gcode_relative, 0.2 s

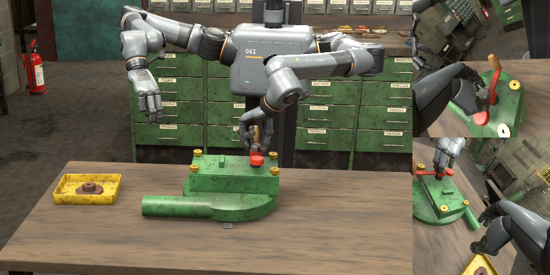R 557 -304 244, 0 0 -100, 82 57 0, 51, tips 17 13 123, 27 80 125, 6 80 125, -13 40 67. L 571 9 183, 1 1 -100, 56 83 1, 32, tips 16 -23 123, 26 -72 124, 6 -71 124, -13 -42 57. Base. Camera 1935 143 763, -91 -19 -38, -20 98 0

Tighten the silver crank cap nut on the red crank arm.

T1 G91 G1 X0.0 Y0.0 Z0.0 A0.0 B0.0 C0.0 S50.9
T2 G91 G1 X0.0 Y0.0 Z0.0 A0.0 B0.0 C22.8 S34.5
T2 M100 (thumb) -0.1 0.9 0.0
T2 M100 (ring) -0.2 0.2 3.0
